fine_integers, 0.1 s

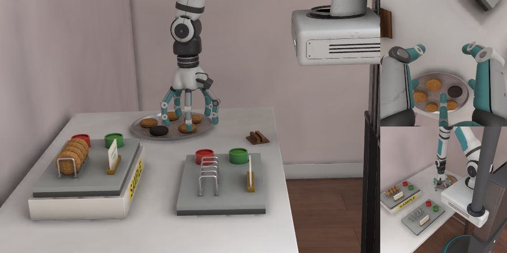R 445 -66 73, 0 1 -100, 96 -28 0, 123, tips 0 -69 147, 66 -21 147, 40 56 147, -41 56 147, -66 -21 147. Base. Camera 234 1607 617, 12 -94 -32, -99 -11 -6
44537,-6551,7322,-25107,-18776,-54,12284,0,-6944,14700,6645,-2128,14703,4049,5591,14695,-4125,5629,14691,-6600,-2130,14702,0,0,0

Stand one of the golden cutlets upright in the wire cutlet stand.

46006,-11962,6744,-27353,-15501,-60,12357,0,-6969,14696,6697,-2132,14697,4070,5636,14689,-4163,5664,14685,-6652,-2133,14696,-7,-17,-1
